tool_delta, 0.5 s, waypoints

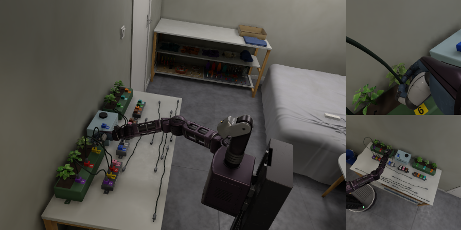R -315 941 1033, -66 37 -65, -68 6 73, 0, tips 15 28 90, 16 42 91, 5 38 53, -9 35 48, -18 35 43. Base. Camera 1075, 7 57 82, 99 -12 0

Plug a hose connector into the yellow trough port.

R491501504500500500501t502517490i504484487r500500499l500500500 B500500500
